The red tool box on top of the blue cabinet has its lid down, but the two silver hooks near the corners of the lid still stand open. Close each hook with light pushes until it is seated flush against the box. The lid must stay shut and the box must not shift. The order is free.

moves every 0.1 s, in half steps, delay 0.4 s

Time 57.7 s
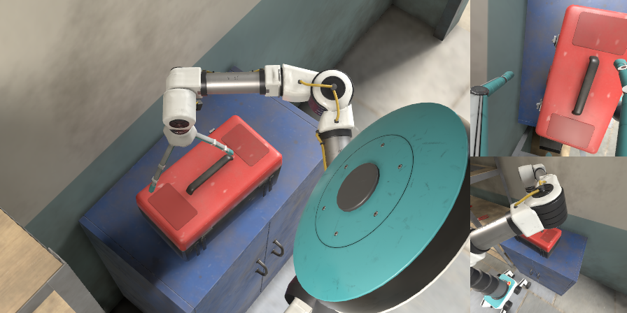C562 R462881457490599512548516414175t500410699i620569677m380569677e555807454

R563482607486474543500
R557524587488478539500
R546568563493482532500
R527590532495488521500
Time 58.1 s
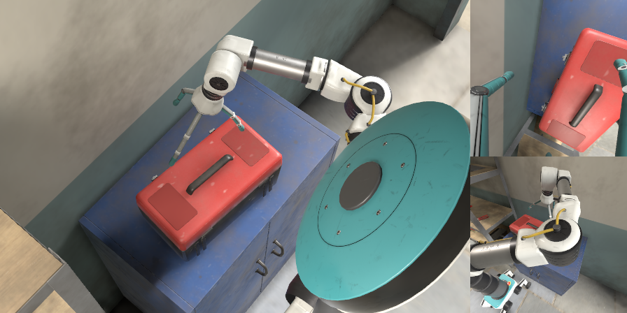C562 R470876473467594500556519420175t500410699i620569677m380569677e579816455

R507584507
R492556491
R485532481501500502500
R480512485
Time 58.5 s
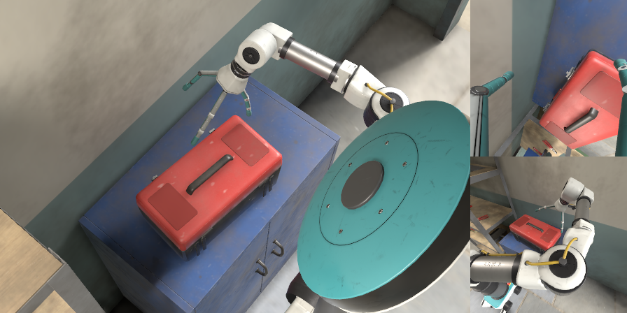C562 R477879486450586488561525425175t500410699i620569677m380569677e592827454

R479504490
R477500499e482492505
R479498502
R484496501i499500501
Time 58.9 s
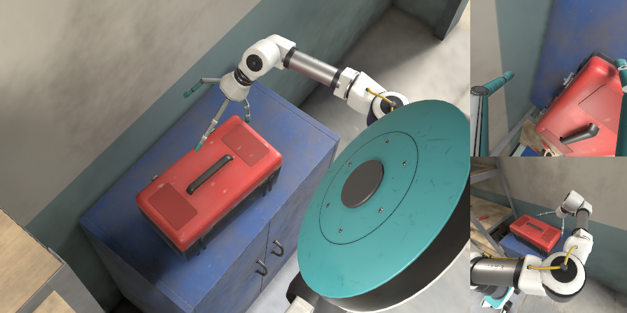C562 R477889486447584487562527426175t500410699i620569677m380569677e594831454

R487496499i497498503
Ri494497506
Ri492495508
Ri489494510
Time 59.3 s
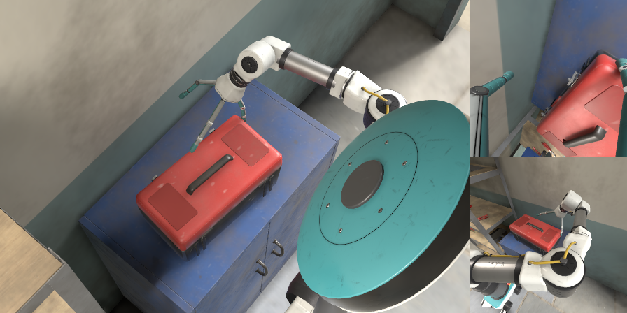C562 R473889486447584487562527426175t500410699i622570675m380569677e592830454

Ri487492511
Ri490495508
Ri493497505
Ri495499502
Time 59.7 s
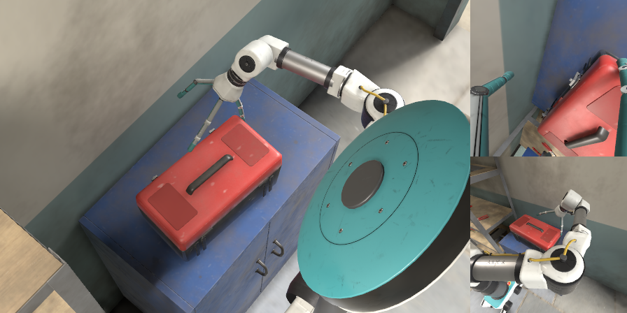C562 R472889486448584487562527426175t500410699i622570675m380569677e590830455

Ri498501500
Ri500503498
R496496498i502504497
R493496500i501504498
